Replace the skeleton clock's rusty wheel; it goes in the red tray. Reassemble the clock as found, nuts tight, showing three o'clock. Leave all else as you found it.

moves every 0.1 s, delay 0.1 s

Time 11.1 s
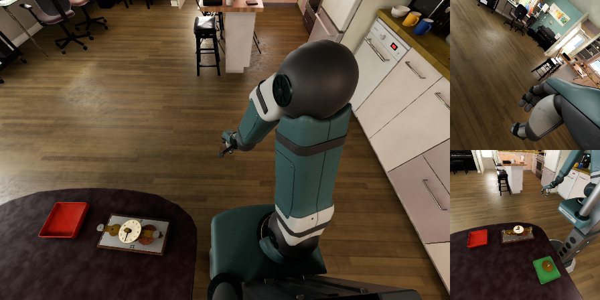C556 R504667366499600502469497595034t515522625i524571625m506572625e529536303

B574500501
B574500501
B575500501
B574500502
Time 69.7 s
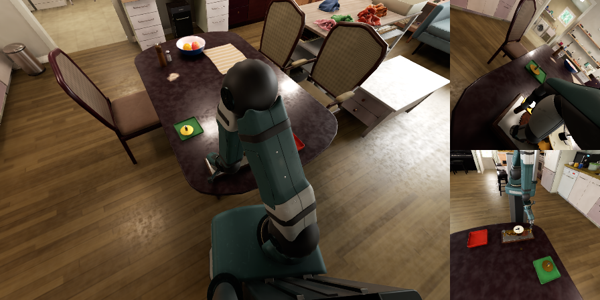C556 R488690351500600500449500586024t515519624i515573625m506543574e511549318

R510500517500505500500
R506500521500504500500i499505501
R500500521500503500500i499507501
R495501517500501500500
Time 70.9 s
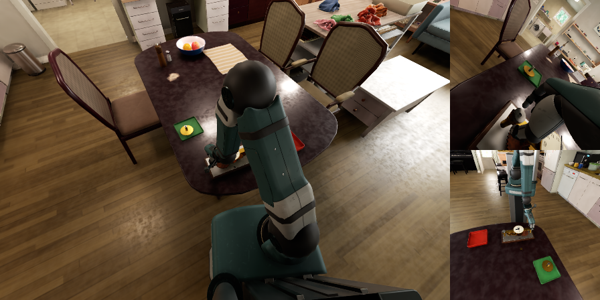C556 R484690362499600502451498587025t515519624i515575625m506543574e511552321

hold
R500500500t500511500i500487500
Rt500501500i500497499
Rt501504499i501494498m500500498
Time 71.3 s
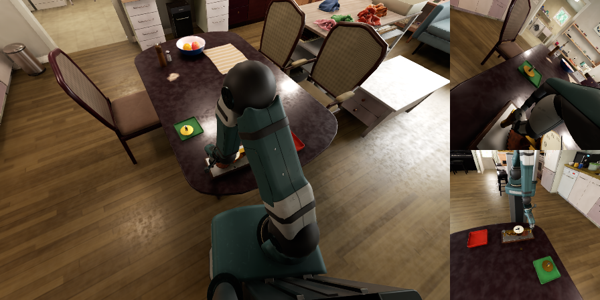C556 R484690362499600502451498587012t515528625i515565626m506543574e511552321

Rt502508497i502491497m500500497
R500499500t501510497m500500497
R500496500t501511497i502490497m500500497
R500496500i501489497m500500497
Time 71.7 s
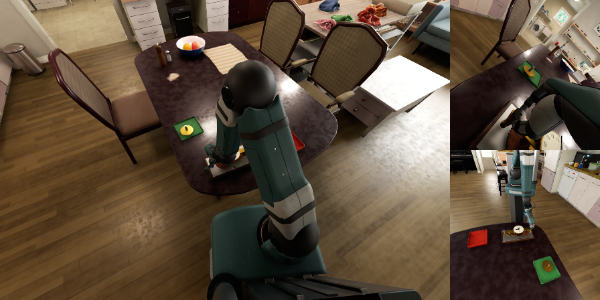C556 R484689362499600502451498587011t515528624i516565625m506543571e511552321

Rt501510498m500500497
R500499500m500500497
hold
Rm500500497
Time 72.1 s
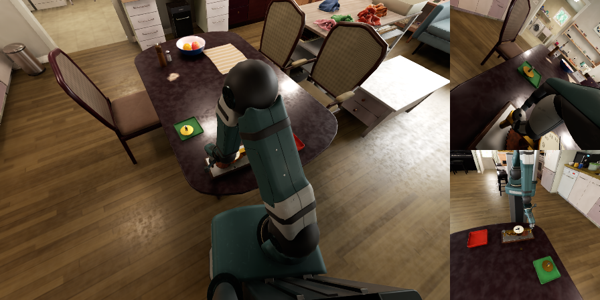C556 R484688362499600502451498587011t515528624i515564625m506544568e512551320

R500496499
R500490500m500500497
R502487507500501500500
R504488518500503500500
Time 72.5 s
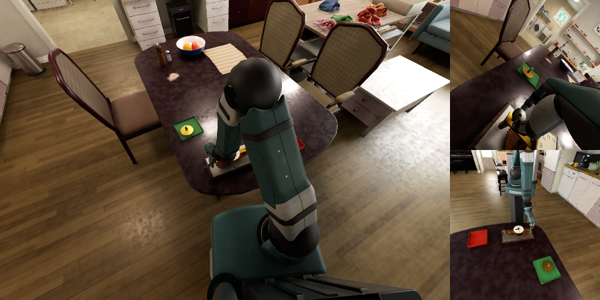C556 R484686362499600502451498587011t515528624i515564625m506544565e512549318

R506495530500505500500m500501499
R508503538500506500500
R509509543500506500500
R510512546501506500500
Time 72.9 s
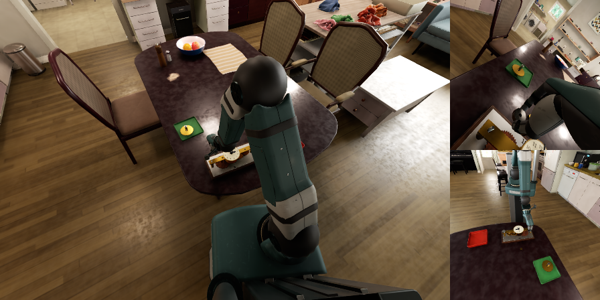C556 R486685376499600502458498591012t515528624i515564625m506544563e515550320

R511514547501506500500
R511515546500506500500
R510516546500506500500
R510517546501505500500
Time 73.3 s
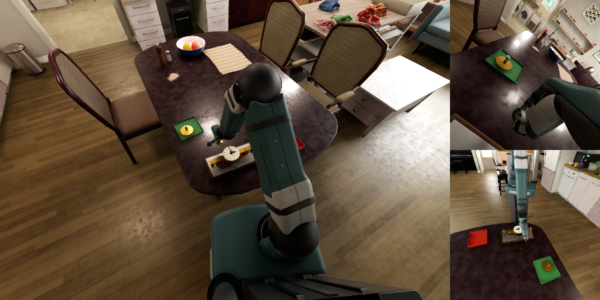C556 R491691396499600502466498594012t515528624i515564625m506545563e517559331

R510518545501504500500
R511519544501504500500
R510519542501504500500
R509519539501504500500
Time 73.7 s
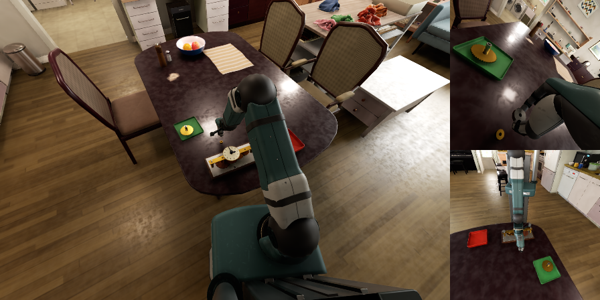C556 R495699415500600502473498596012t515528624i515564625m506545563e519571340

R508517533501503500500
R507516527501502500500
R505514521501502500500
R503513515
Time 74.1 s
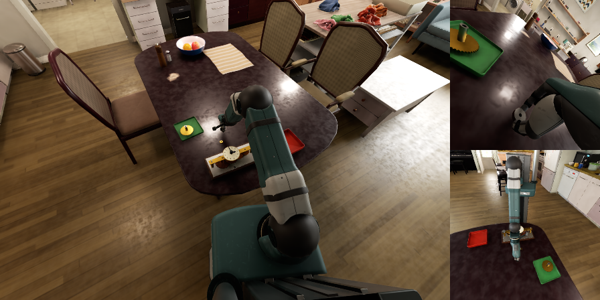C556 R498707428500600502476498597012t515528624i515564625m506545563e521584347

R502510509
R501506503
R501503500
hold
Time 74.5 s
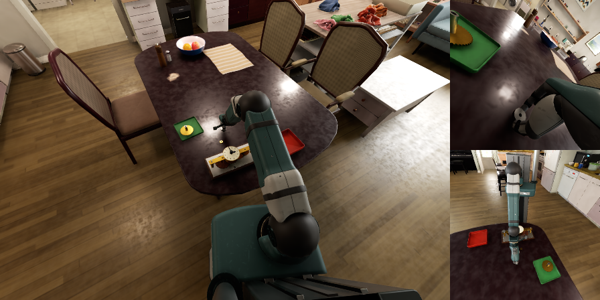C556 R498710431500600503477497597012t515528624i515564625m506545563e521590349

R500501500
hold
hold
Rt500505499i501495499
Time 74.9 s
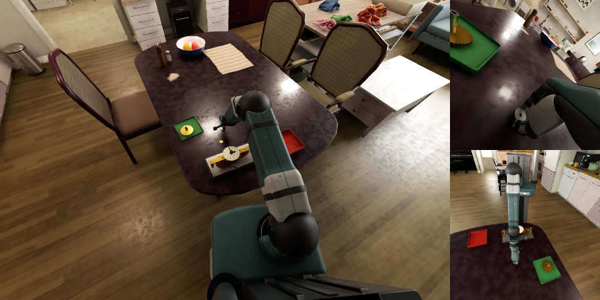C556 R499711431500600503477497597012t515528624i515564625m506545563e521590349

Rt501500500i500499500
Rt500498500i500502500
Rt500496500i500504500
Rt500492500i500509500m500500502
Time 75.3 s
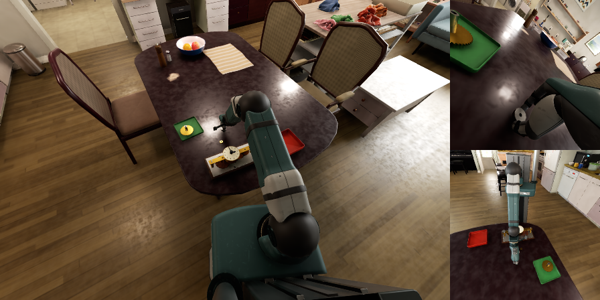C556 R499711431500600503477497597014t515526624i515566625m506545563e521590349

Rt500492500m500500506
Rt500492500m500498507
Rm500499507
Rm500500505
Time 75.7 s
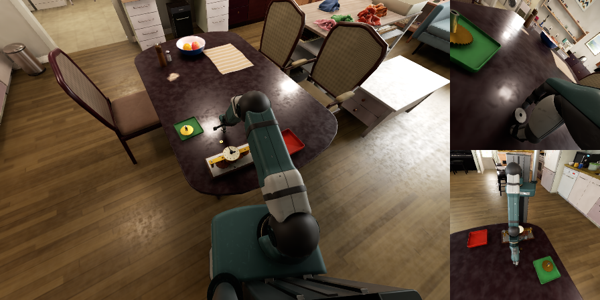C556 R499711431500600503477497597026t515518624i515574625m506543570e521590349

Rt500498500
R500496500t500499500m500500502
R500488500
R502481498500501501500t500502500
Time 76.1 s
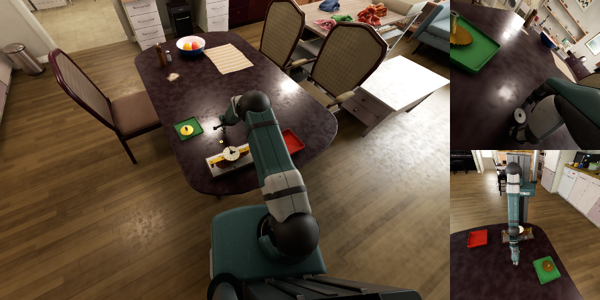C556 R499710431500600503477497597028t515516624i515575625m506543574e521590349

R506477494500503501500t500503500
R512476487500505503500
R520476478500509505500
R526477471500512507500
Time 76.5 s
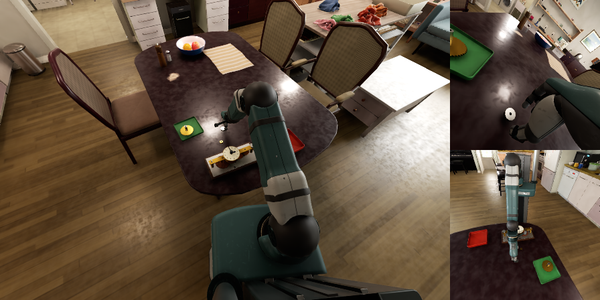C556 R502700427496600503483496598026t515518624i515575625m506543574e523580346

R530479467500514508500
R533481464500515508500
R534483464500516509500
R530486467500514508500
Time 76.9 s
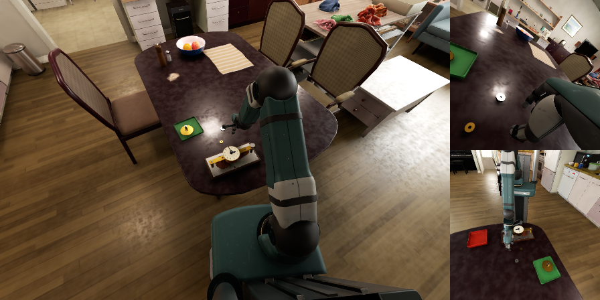C556 R514691413485599506505494600026t515519624i515575625m506543574e529566339

R524490474500511506500
R519493480500509505500
R518494482500509504500
R521493478500510505500
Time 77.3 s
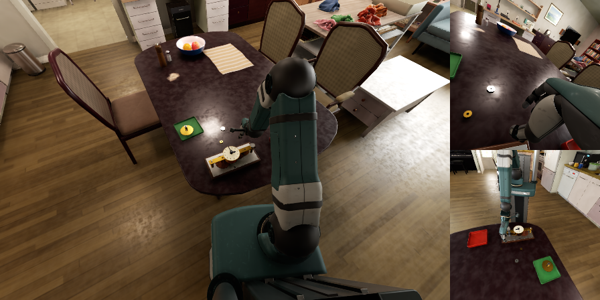C556 R523687402477597510522495597025t515519624i515575625m506543574e535558333

R526492471501513507500
R528493469501514507500
R526497472501513507500
R521502478501511506500
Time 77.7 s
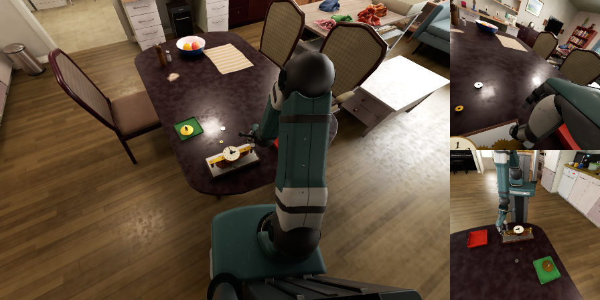C556 R534683390470594517540496591025t515519624i515575625m506543574e540552329

R515506484501508504500
R509507490500505502500
hold
hold
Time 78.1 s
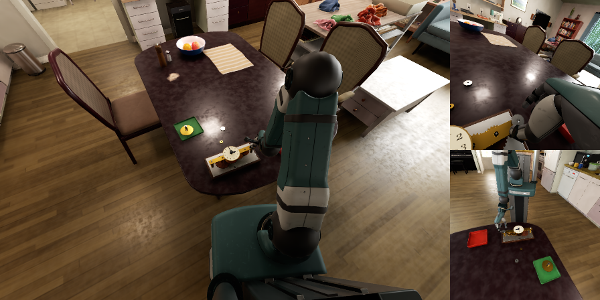C556 R539685384467592521550498587025t515519624i515575625m506543574e543552329

hold
R500506501
R500511501
R499512501
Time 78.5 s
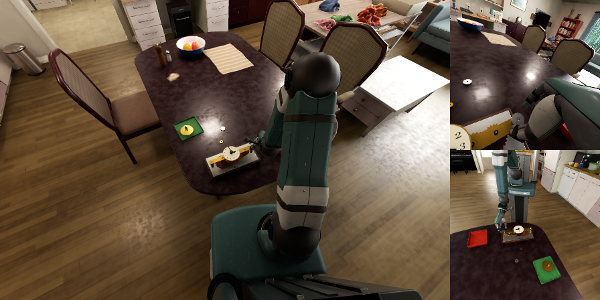C556 R539687384467592521550498587025t515519624i515575625m506543574e543553330

R499510501
R500506500
hold
hold
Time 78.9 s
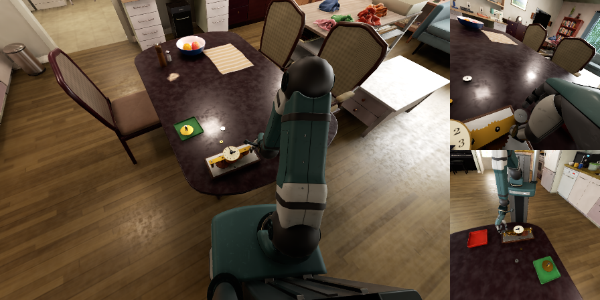C556 R539691384467592521550498587025t515519624i515575625m506543574e544557333

hold
Rt500511500i500488500
hold
Rt500511500i501487500
Rt500503500i500496500
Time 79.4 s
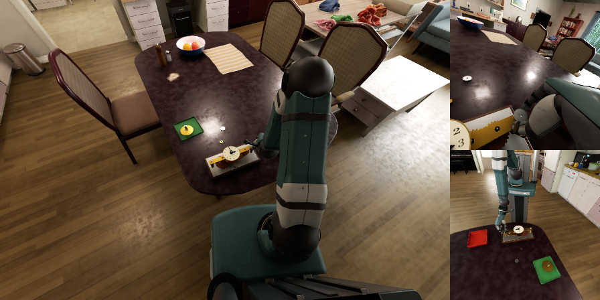C556 R539691384467592521550498587013t515526625i515566626m506543574e544557333

Rt500507498i501491497m500500499
Rt501516495i503482494m500500497
Rt502523492i504476490
Ri504477491m500500497
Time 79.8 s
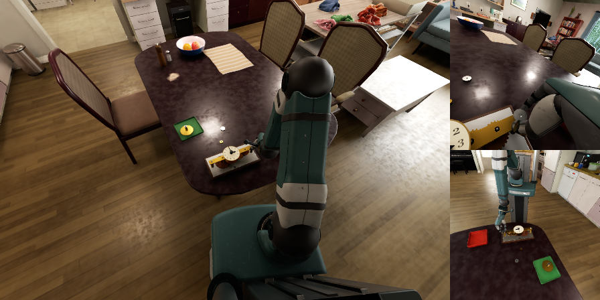C556 R539691384467592521550498587011t515528624i515564626m507543572e544557333

R499499501498495496500t502523492i504476491m500500497
R498499502495487489500m500500497
R497498502494480484500m500500497
R497498502495478483500
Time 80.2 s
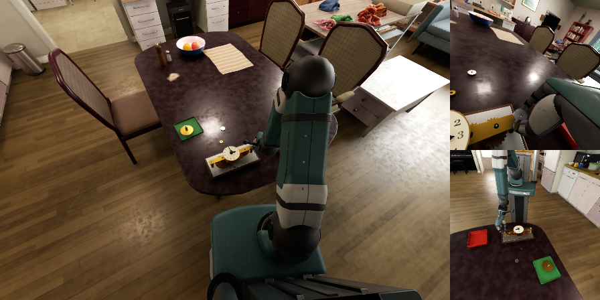C556 R539691385475596513538497592011t516528624i515563625m507543569e543556332

R497499502496478483500m500500497
R496499501497477483500
R496499500499477484500m500500497
R496500500501477484500
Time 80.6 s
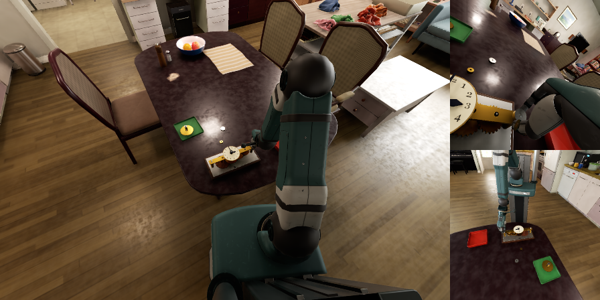C556 R538690385498600503505497600011t516528624i515563625m507544566e541554330

R497500499502477484500
R497500498503477483500m500501499
R497500498505478483500
R497501497506478483500
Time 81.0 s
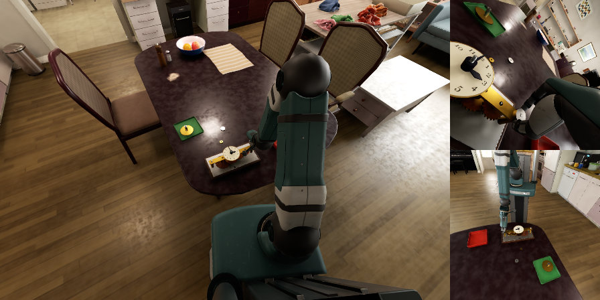C556 R538690385521597509470497595011t516528624i515563625m507544564e539554330

R497501498506483487500
R499500498503492493500
hold
hold
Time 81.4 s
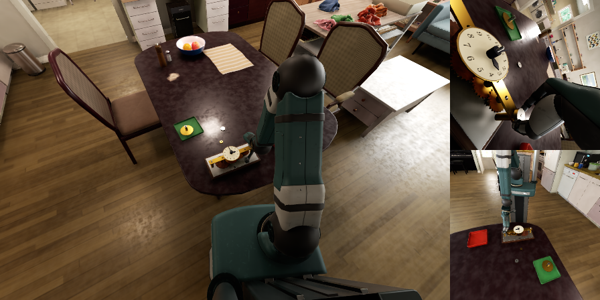C556 R538691384533592521452498588011t516529624i515564626m507544563e538555331

Rt500517495i503481494
Rt500506499i501493499
R500500500500500500500t500499500i500501500
Rt500497500i500503500
R500500500t500495500i500504500
Rt500490500i500510499m500500502
Rt499493500i500508499m500500506
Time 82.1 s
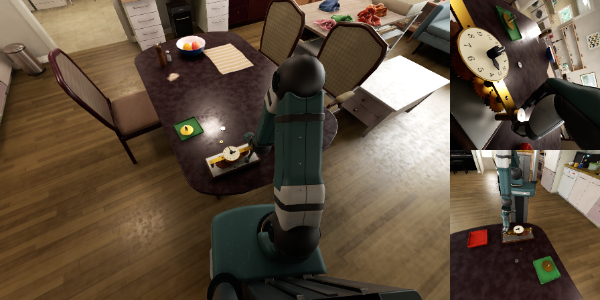C556 R537691384533592521452498588016t516525624i515567626m507544563e538555331

hold
Rt499500500i500501500m499500506
Rm499500505
R500500500500501501500t500501500m500499504
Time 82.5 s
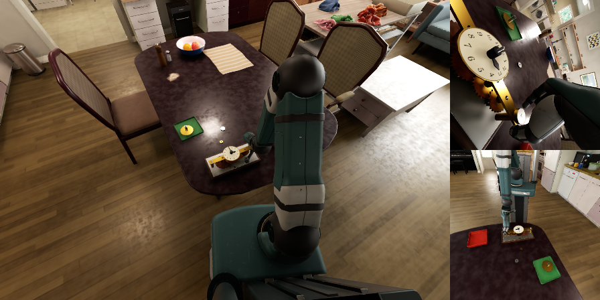C556 R537691384533592521452498588026t515519624i515575625m507544570e538555331

R501499501498505505500m500499503
R501499501497510508500
R502499501497513510500m500500501
R502500501497513511500
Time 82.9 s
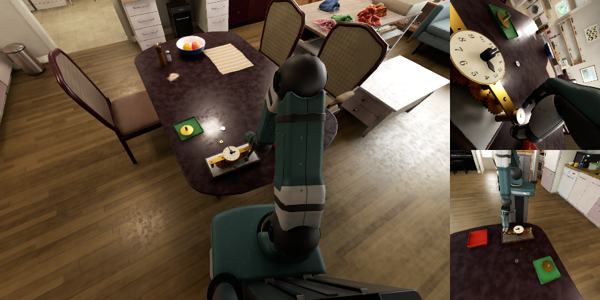C556 R538690384529594516459497591025t515519624i515575625m506543574e538555331

R502500500496513510500
R502499500496514510500
R502499501497514510500
R502499501497514510500
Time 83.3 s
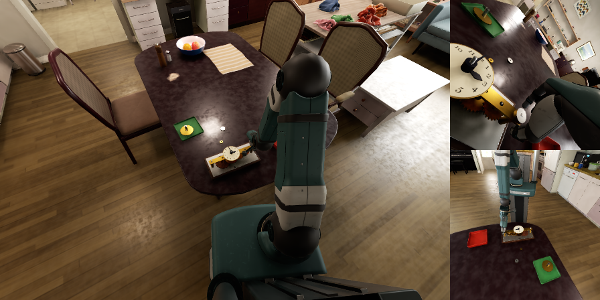C556 R538690384516599507479497598025t515519624i515575625m506543574e540554330

R502499501497514510500
R501500499497512509500
R497500491498506505500
R492500484499501502500
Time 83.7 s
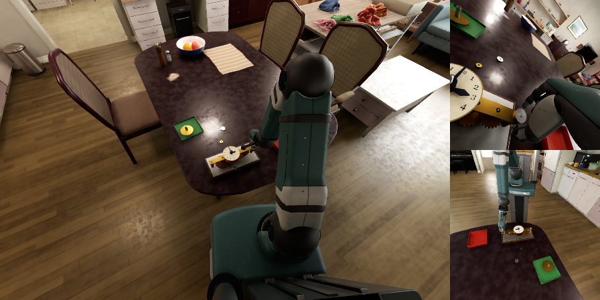C556 R538690384502600501499499600025t515519624i515575625m506543574e541553330

R489499481500498500500
R489500481500497500500
R494501481i501492499
R500500484i500491499
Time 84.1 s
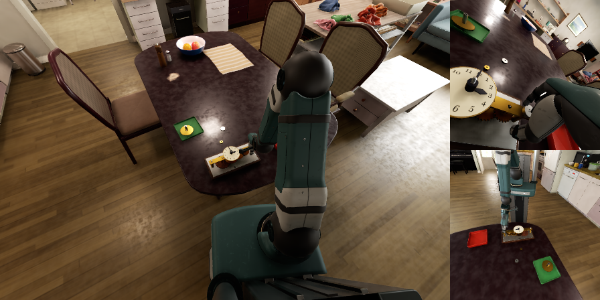C556 R534690377500600500498500600028t515519624i515581626m506543574e539552328

R506500490500501500500i500496500
R511500496499503500500i500500501
R516500502499504500500i500502500
R518500508500504500500i500501500
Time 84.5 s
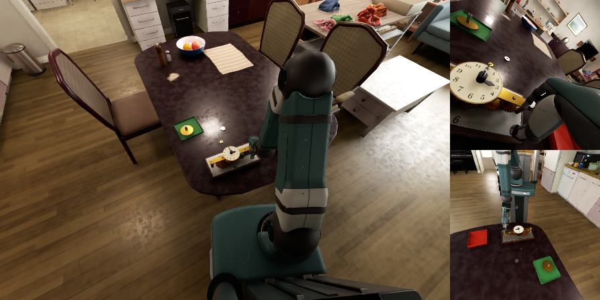C556 R536690373500600500500500600024t515519624i515573625m506543574e540551327

R516500513500504500500
R514500517500503500500i499506501
R508501519i499509501
R501501517i499511501
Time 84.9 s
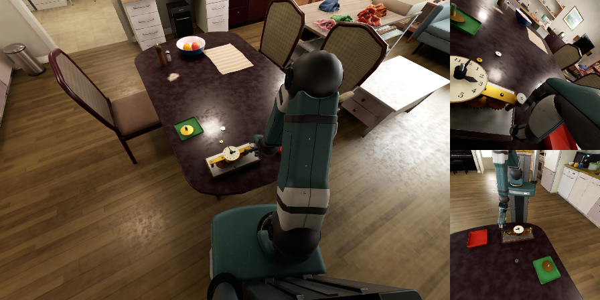C556 R542690377500600500505500600021t515519624i516567624m506543574e543552328

R494500511500498500500i499508500
R489499504500497500500i500501500
R485500497500496500500i500497500
R483500493500496500500
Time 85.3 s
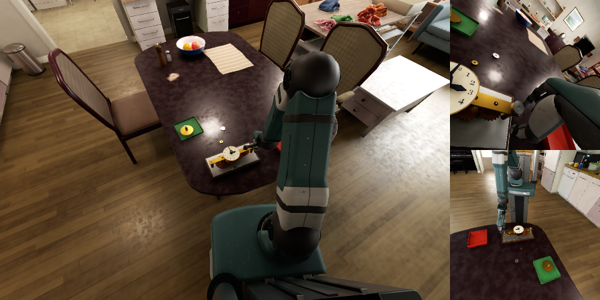C556 R540690382500600500503500600026t515520624i515578625m506543574e542553329

R484500487500496500500
R486500482500496500500i501493500
R492501481i501490499
R499500484i501489499
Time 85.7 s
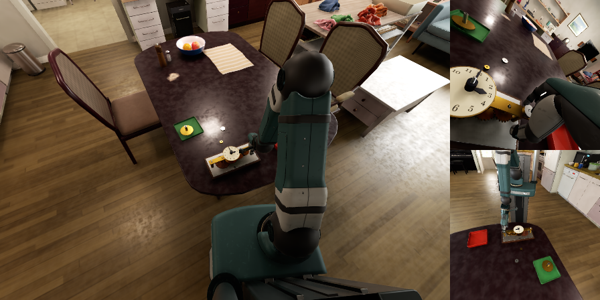C556 R534690377500600500497500600028t515519624i515581626m506543574e539552328

R507500490500502500500i500495499
R512500495500504500500i500501500
R515500502500504500500
R517500508500505500500
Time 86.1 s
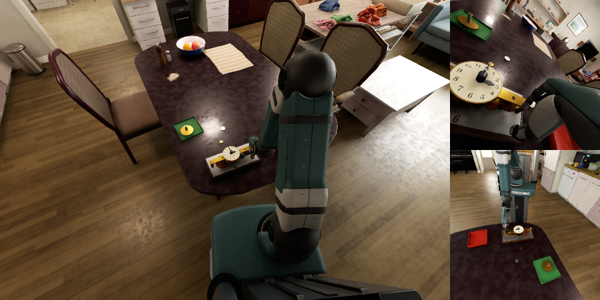C556 R536690373500600500499500600023t515519624i515572625m506543574e540551327

R516500513500504500500i499503501
R514500517500503500500i499506501
R508500519i499510501
R502501517i499511501
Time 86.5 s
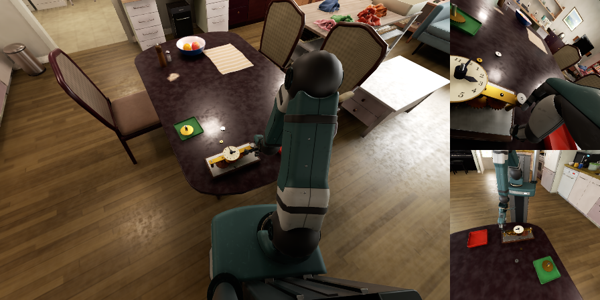C556 R542690377500600500505500600021t515520624i515567624m506543574e543552328

R494501511500498500500i499508501
R489500505500497500500i500501500
R485499498500496500500i500497500
R483500492500496500500
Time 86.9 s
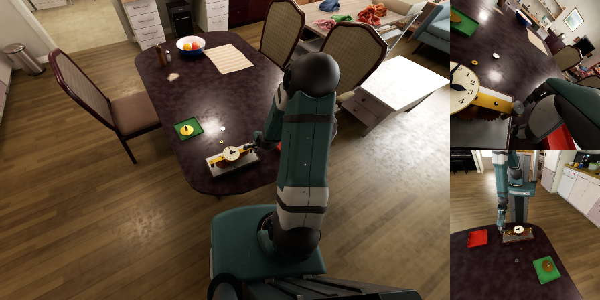C556 R540690382500600500503500600026t515520624i514578626m506543574e542553329

R484500487500496500500
R486500483500496500500i501493499
R492500481i502490499
R499500483i501489499
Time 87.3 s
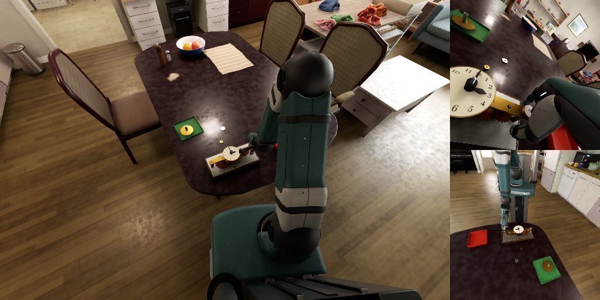C556 R534690377500600500497500600028t515519624i514581626m506543574e539552328

R507500489500502500500i500495500
R512500496500504500500i500501500
R515500503500505500500
R517500508499505500500i500503500
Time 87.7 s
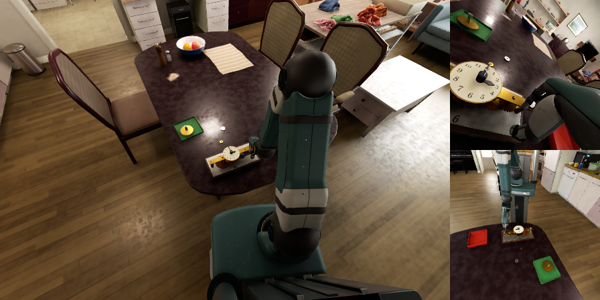C556 R536690373500600501499499600023t515519624i515572625m506543574e540551327

R516500513500504500500
R514500517500503500500i498507501
R508501518i498510502
R501501517i498511502
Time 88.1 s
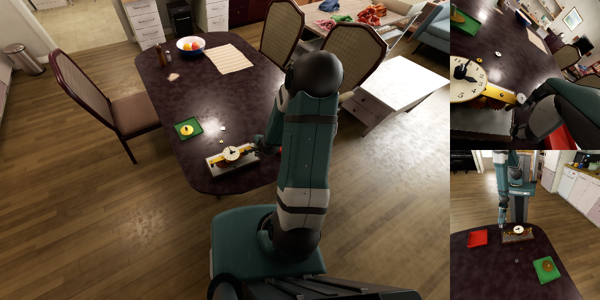C556 R542690377500600500505500600021t515520624i516567624m506543574e543551328

R494500511500498500500i499508501
R491499505500497500500i501500500
R493500502i501497499
hold
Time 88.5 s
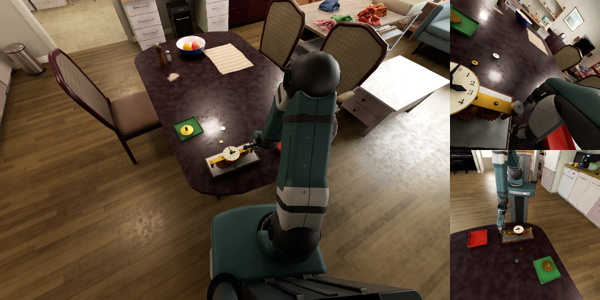C556 R540690382500600500503500600026t515520624i514578626m506543574e542552329

R499500500i500498500
hold
R499500499
R493500496500498500500
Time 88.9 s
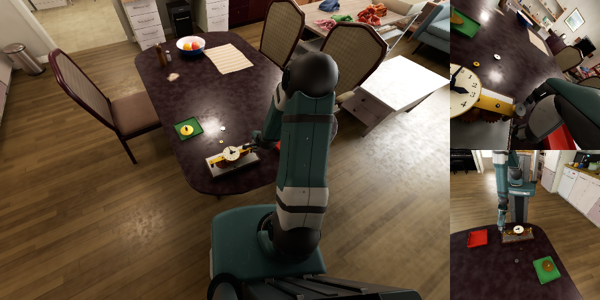C556 R539690382500600500503500600025t515519624i515576626m506543574e542553329

R486500492500496500500i500498500
R485500486500496500500
R487500483500497500500i501493499
R493500482500498500500i501490499
